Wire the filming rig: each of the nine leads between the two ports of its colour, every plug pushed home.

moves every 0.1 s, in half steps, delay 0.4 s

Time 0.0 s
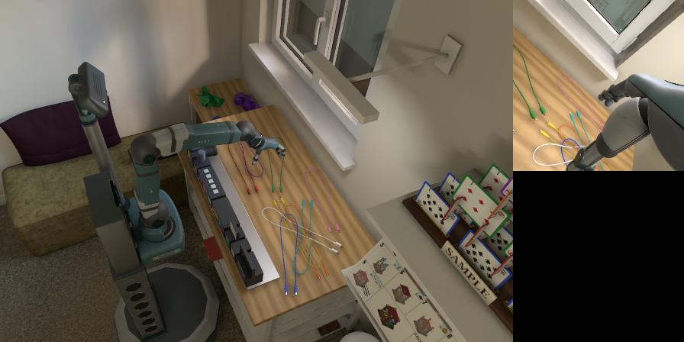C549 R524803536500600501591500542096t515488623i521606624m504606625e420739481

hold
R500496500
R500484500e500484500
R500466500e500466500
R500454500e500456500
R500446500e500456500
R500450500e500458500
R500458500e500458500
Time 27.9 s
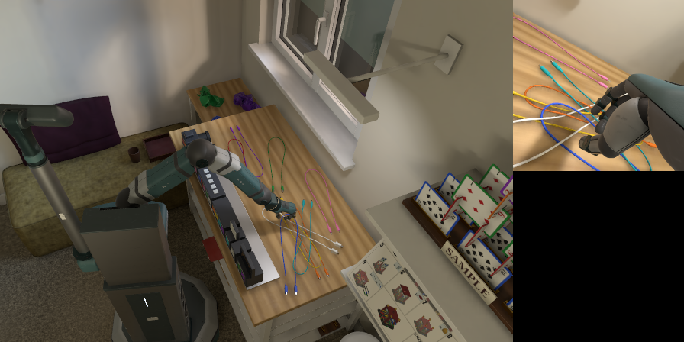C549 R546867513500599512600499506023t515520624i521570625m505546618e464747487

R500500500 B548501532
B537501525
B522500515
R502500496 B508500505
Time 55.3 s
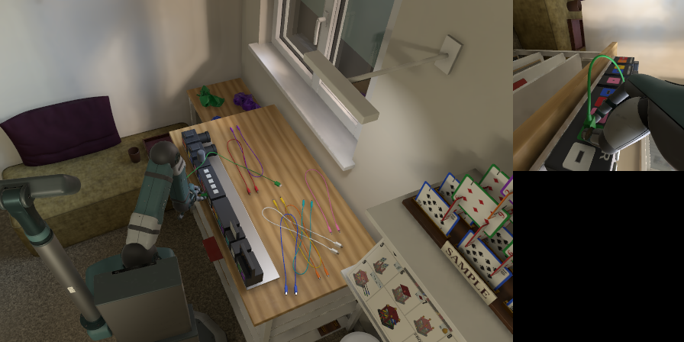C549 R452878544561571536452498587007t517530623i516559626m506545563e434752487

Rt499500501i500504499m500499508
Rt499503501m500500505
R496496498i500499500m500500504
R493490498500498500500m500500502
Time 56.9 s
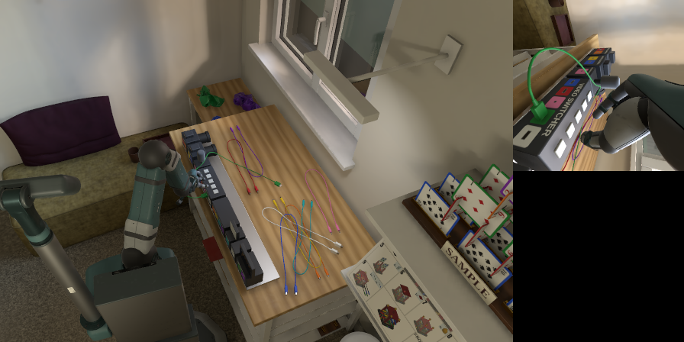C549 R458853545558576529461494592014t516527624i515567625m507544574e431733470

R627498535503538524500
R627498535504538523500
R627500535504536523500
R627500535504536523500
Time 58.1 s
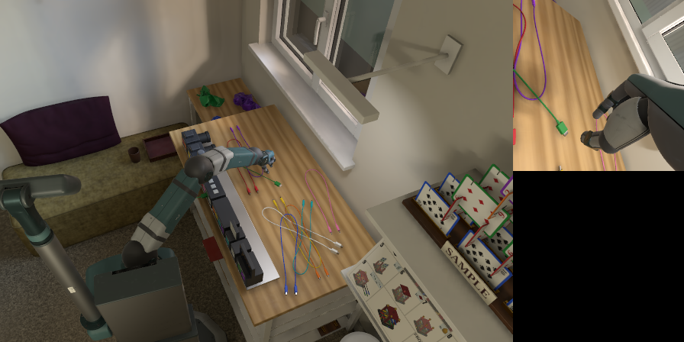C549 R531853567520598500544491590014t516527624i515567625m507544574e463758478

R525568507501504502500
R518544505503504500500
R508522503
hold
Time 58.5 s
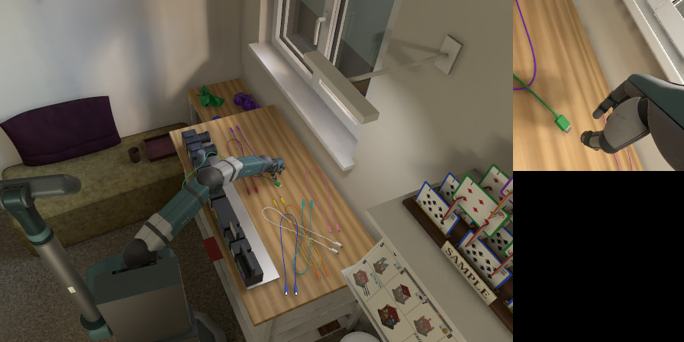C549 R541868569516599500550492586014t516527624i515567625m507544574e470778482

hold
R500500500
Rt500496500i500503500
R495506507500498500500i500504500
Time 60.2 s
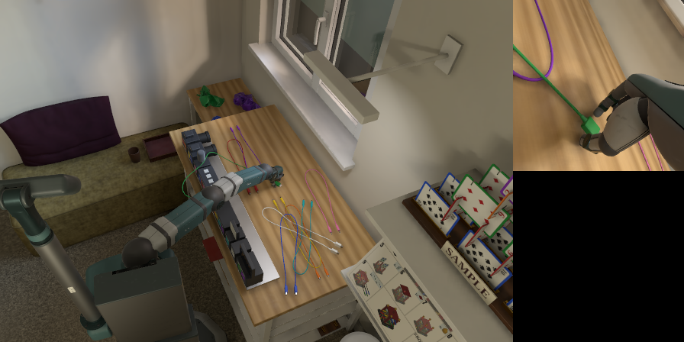C549 R542889577515599501550491586020t515522624i515571625m507544574e471808485

Rt500505500i500495500
Rt500505500i500495500
Ri500495500
Rt500505500i500494500
Rt500503499i500496499
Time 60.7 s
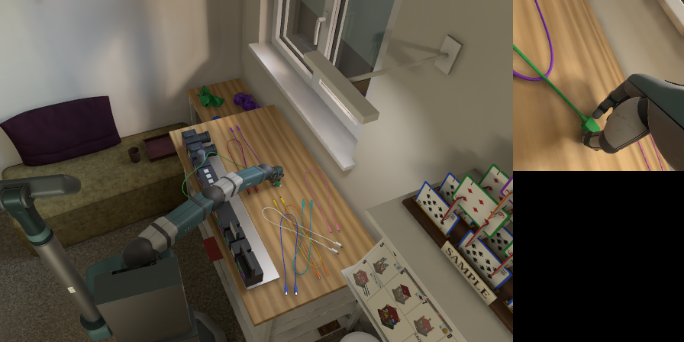C549 R542889577515599501550491586013t515527625i516567626m507544574e471808485

Rt501507498i501493498m500500497
hold
R500500500499498498500t500510498i501492498m500500497
R500500503493492495500t500509498m500500497
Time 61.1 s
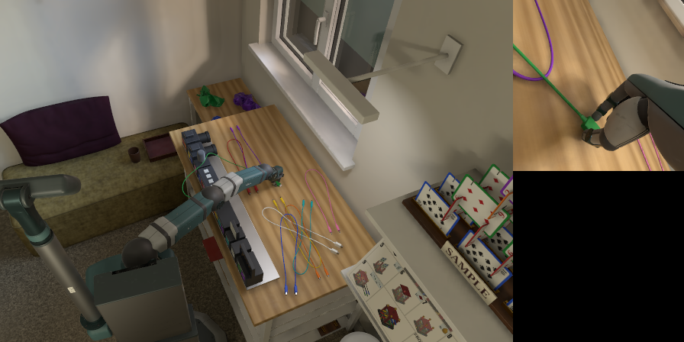C549 R542889577515599501550491586008t515530625i515563626m507544574e471808485

R498502504489484491500m500500497
R495504504485474486500
R495504504481470482500t501508498m500500497
R495504504484468479500
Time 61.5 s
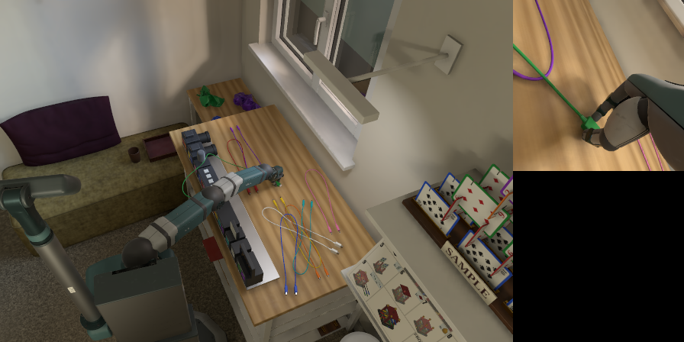C549 R542890577516599501549492587007t515531625i515561626m507544571e471808485

R497506503487468477500
R497506503492468473500m500500497
R496506501495470470500
R493506501496470469500
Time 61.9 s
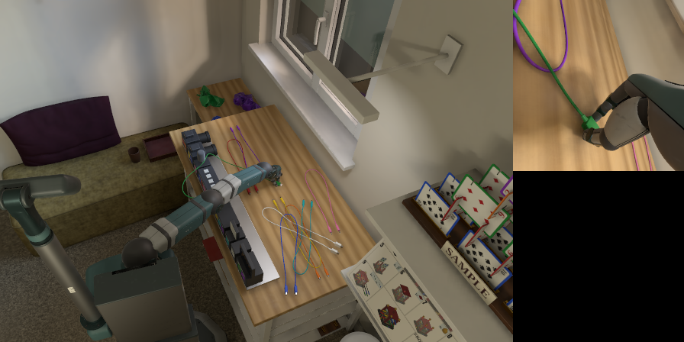C549 R542890577524597495536496593007t515531625i515562626m507544568e469815485

R493506501498472467500
R494506500499474466500
R493506498502476463500
R493508498504478462500
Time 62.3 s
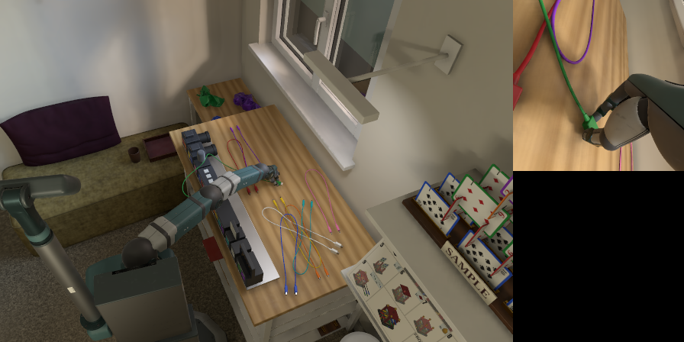C549 R542890578543590495513499599007t515531625i515561626m507544565e469807487

R496508498504482465500
R499506498503488473500
R499504498503492482500
hold
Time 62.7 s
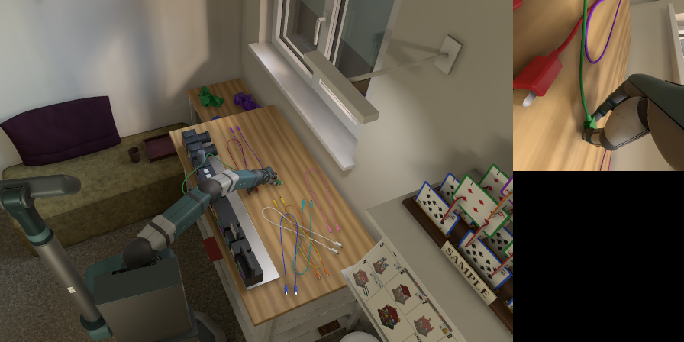C549 R541890578567574507491500600007t515531625i515562626m507544564e468800488

hold
hold
Rt502512496i502488496
Rt502514496i502486496m500501499
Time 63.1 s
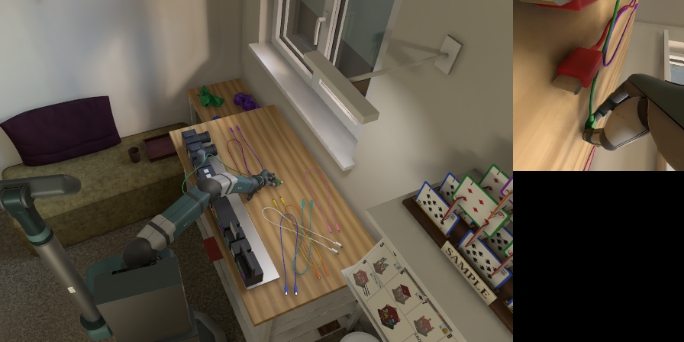C549 R541891579579559515481500598007t515531625i515562626m507544564e467800488

Rt502514496i502486495
hold
hold
R500494500
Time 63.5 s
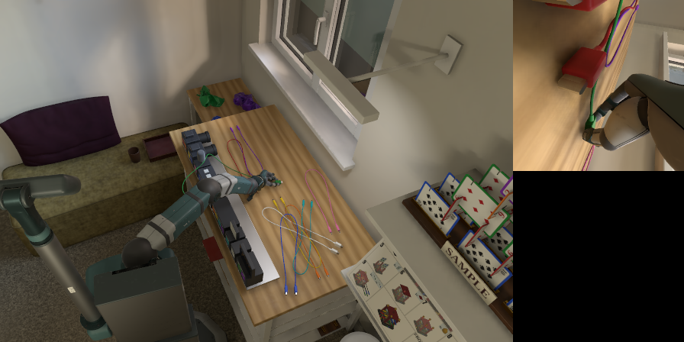C549 R541891579580558516480500598007t515531625i515561626m507544564e467800488

R500486500
R499472498
R496458498
R488436495
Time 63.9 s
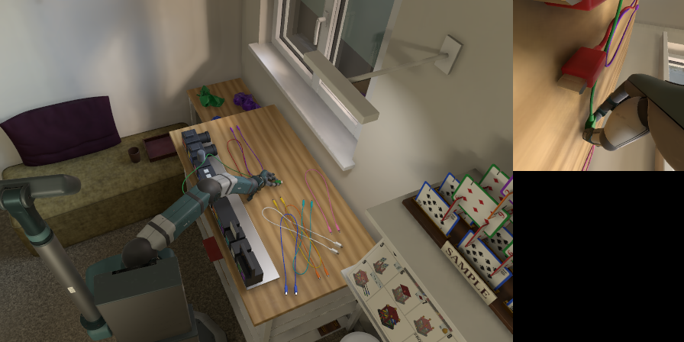C549 R541891579580558516480500598007t515531624i515561626m507545563e467800488

R479418492500498500500
R471400488
R463390485498498501500
R454390482498496501500
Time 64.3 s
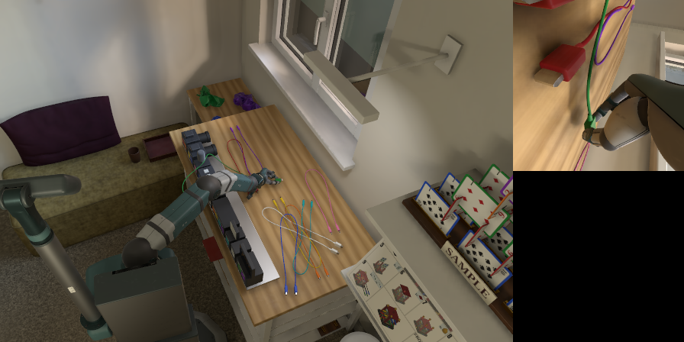C549 R541885578580558516480500598007t515531625i515561625m507545563e467794488

R446394478498496501500
R434408470500494503500
R420420467500494503500
R409430463500492503500
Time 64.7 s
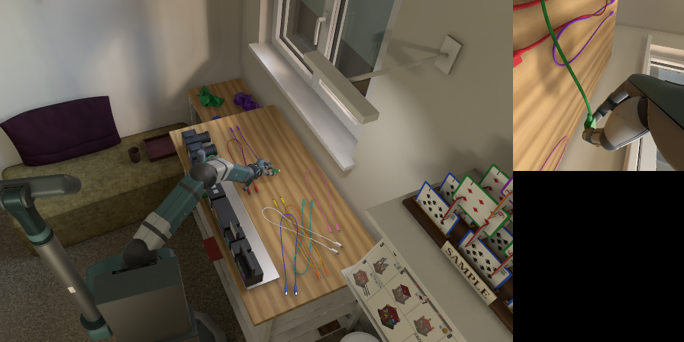C549 R534865576580558518478500598007t515531625i515561625m507545563e463773485

R403436460498490501500
R402438458498490501500
R401438460497490503500
R401438460497488503500
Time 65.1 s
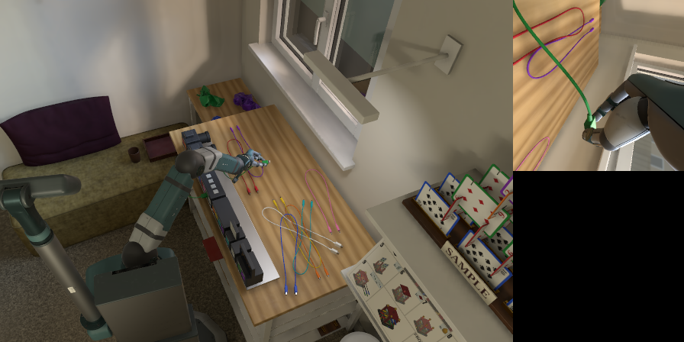C549 R520845570578558521474500597007t515531625i515561625m507545563e454751478

R401438460498488501500
R401438460500488503500
R401438460498486504500
R398438459497486503500
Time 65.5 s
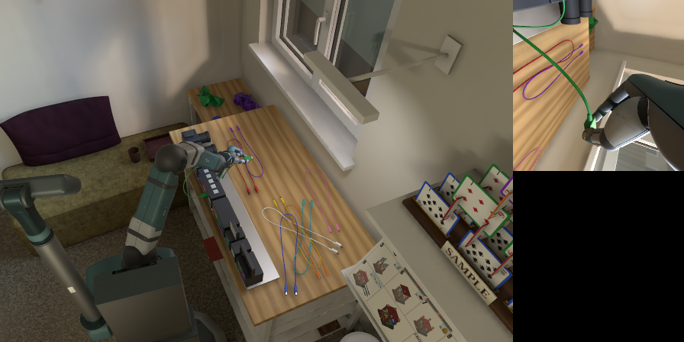C549 R501833563576559526468500595007t515531625i515561625m507545563e442734466

R398436459498484501500
R399436461498484501500
R402438461497482503500
R403438463497482503500
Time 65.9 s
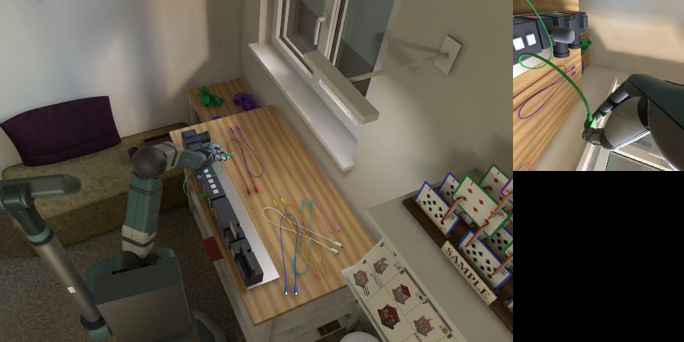C549 R477818553572561533458500591007t515531625i515561625m507545563e430722450

R407438464500482503500
R417438469500484503500
R429444474498486501500
R449458481498488501500
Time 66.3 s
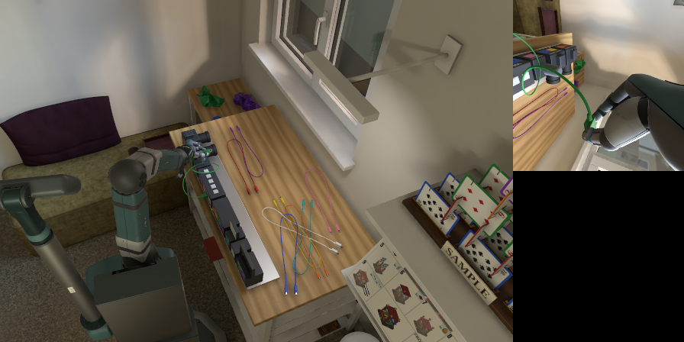C549 R458806545568561540449500586007t515531625i515561625m507545563e420716430

R467472489498492501500
R482486497
hold
hold
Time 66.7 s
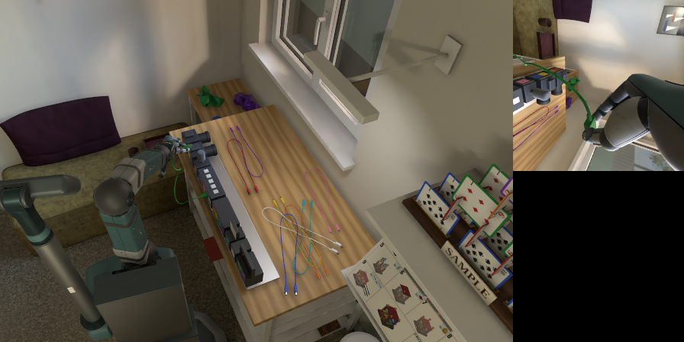C549 R439791537561562549438500578007t515531625i515561625m507545563e416716413

R500500500
hold
hold
hold
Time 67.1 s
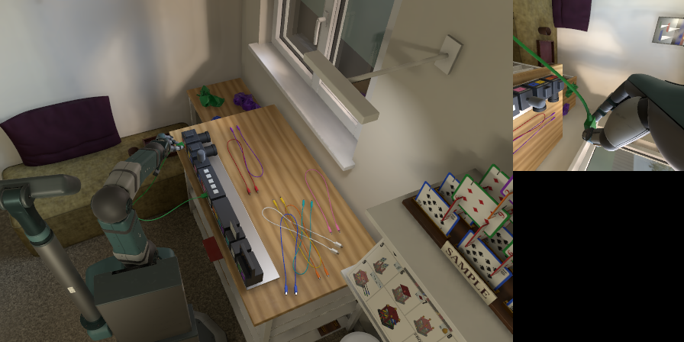C549 R434788536559563551435500576007t515531625i515561625m507545563e416716408

hold
hold
hold
hold
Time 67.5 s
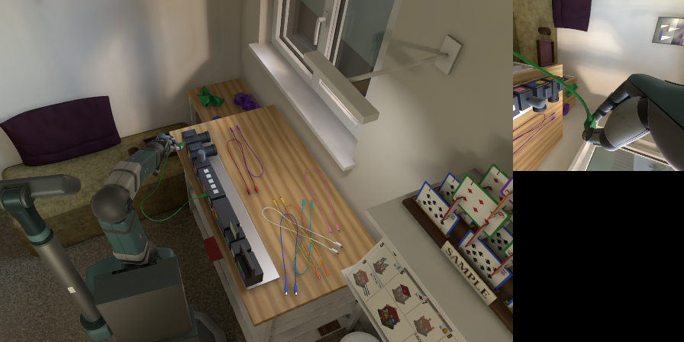C549 R434788536559563550435500576007t515531625i515561625m507545563e416716408

hold
hold
hold
hold
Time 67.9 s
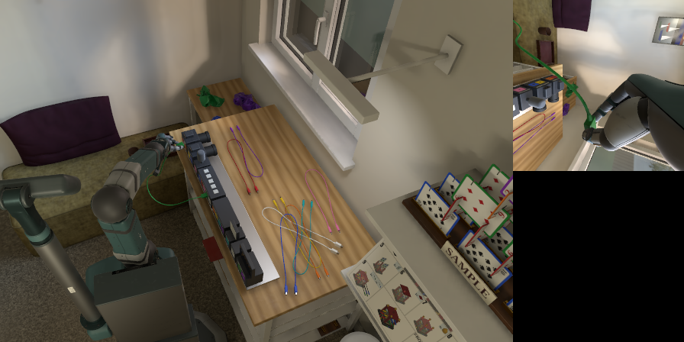C549 R434788536559563550435500576007t515531625i515561625m507545563e416716408

hold
hold
hold
hold
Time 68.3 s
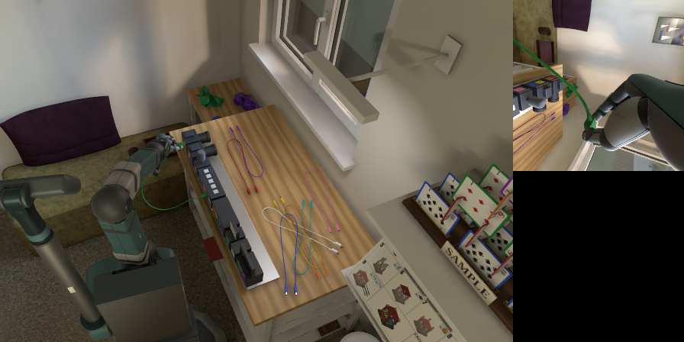C549 R434788536559563550435500576007t515531625i515561625m507545563e416716408

hold
hold
hold
hold
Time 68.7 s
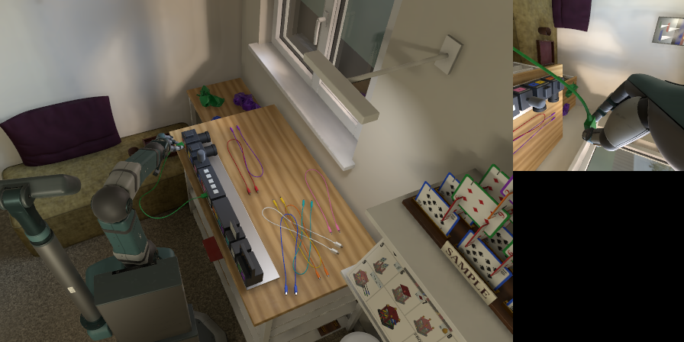C549 R434788536559563550435500576007t515531625i515561625m507545563e416716408

hold
hold
hold
hold
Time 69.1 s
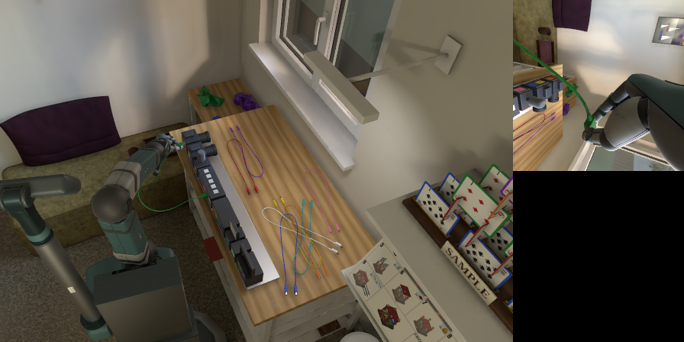C549 R434788536559563550435500576007t515531625i515561625m507545563e416716408

hold
B498500500
B492500500
B484500500
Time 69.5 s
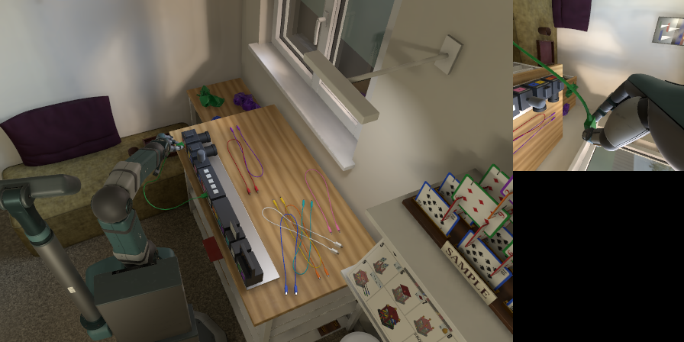C549 R434788536559563550435500576007t515531625i515561625m507545563e416716408

B475500500
B467500500
B459500500
B452500500
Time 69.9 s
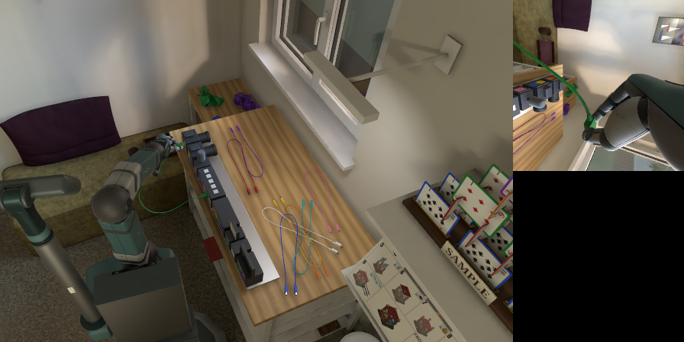C549 R434788535559563550435500576007t515531625i515561625m507545563e417716407

B445500500
B440500500
B436500500
B434500500
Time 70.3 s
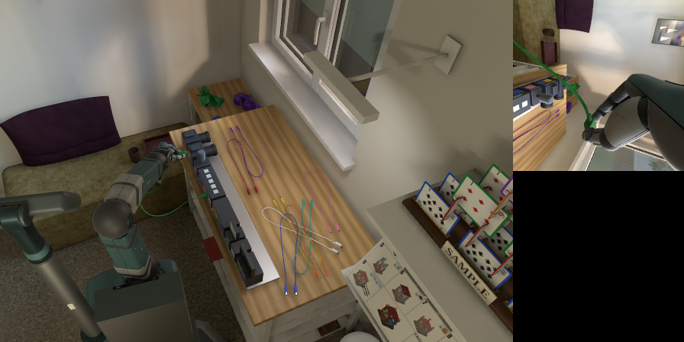C549 R438788522559563550435500576007t515531625i515561625m507545563e421716394

B431500500
B430500500
B429500500
B431500500
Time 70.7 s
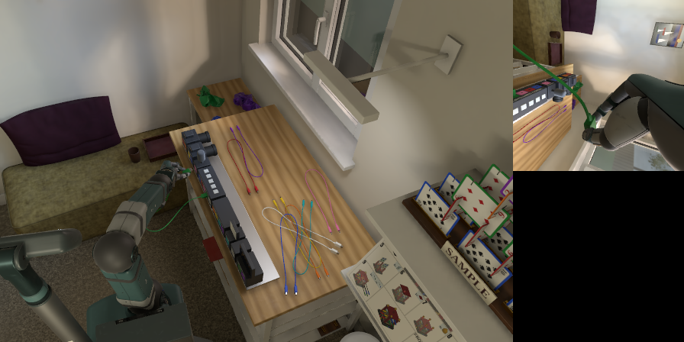C549 R445788501559563550435500576007t515531625i515561625m507545563e428716370

B433500500
B435500499
B440500499
B446500500
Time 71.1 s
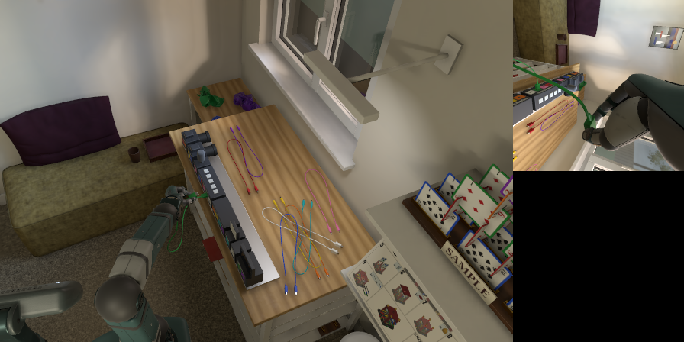C549 R455788468559563551435500576007t515531625i515561625m507545563e437716341

B452500500
B458500500
B466500500
B474500500
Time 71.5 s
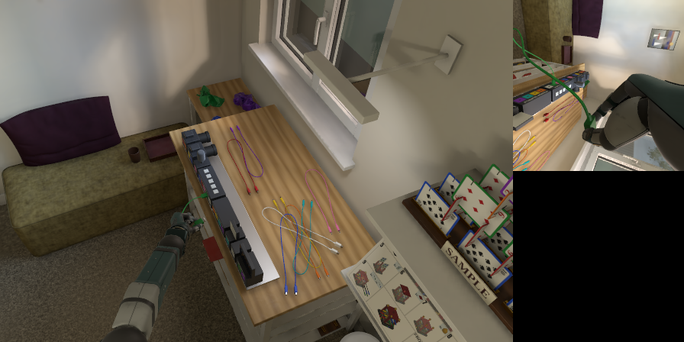C549 R463787441559563551435500576007t515531625i515561625m507545563e445716314

B483500500
B491500500
hold
hold
